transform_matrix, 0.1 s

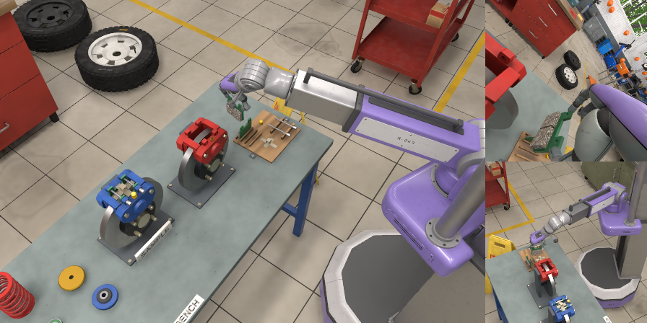R 608 426 268, 5 -21 -98, 97 24 0, 33, tips 15 10 115, 15 83 113, 7 32 71, -8 28 65, -17 31 57. Base. Camera -232 889 1214, 52 -31 -79, -51 -86 0
matrix: -0.230 0.972 0.049 0.608 0.949 0.235 -0.211 0.426 -0.216 -0.002 -0.976 0.268; gripper: 0.033; thumb: 0.015 0.010 0.115; index: 0.015 0.083 0.113; middle: 0.007 0.032 0.071; ring: -0.008 0.028 0.065; little: -0.017 0.031 0.057
base: 0.000 0.000 0.000

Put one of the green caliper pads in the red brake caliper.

matrix: -0.476 0.874 0.098 0.603 0.855 0.486 -0.180 0.443 -0.205 -0.002 -0.979 0.293; gripper: 0.018; thumb: 0.016 0.021 0.114; index: 0.016 0.072 0.112; ring: -0.008 0.029 0.064; little: -0.016 0.031 0.058
